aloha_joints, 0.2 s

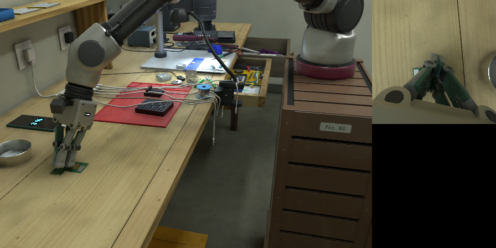R joints -45 64 59 19 34 141, 858 488 27, 16 42 -90, 94 -33 1, 0. Camera 398 1117 469, 23 -87 -44, -97 -25 -2
[-0.785, 1.119, 1.027, 0.334, 0.596, 2.455, 0.00]

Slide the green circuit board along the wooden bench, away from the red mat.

[-0.826, 1.108, 1.071, 0.333, 0.562, 2.488, 0.00]
